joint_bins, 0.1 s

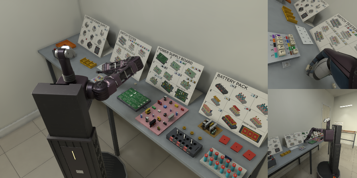R joints 97 38 -117 115 44 -68 99, 514 -107 61, 2 0 -100, 99 -11 2, 5, tips 12 27 104, 13 52 105, 5 36 61, -8 34 54, -18 33 48. Torso joints 591. Base. Camera -971 -541 1210, 76 13 -64, 12 -99 -6

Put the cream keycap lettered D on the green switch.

132 104 123 105 148 120 148 8 128 128 128 128 128 128 128 128 128 128 128 128 128 128 128 127 128 128 128
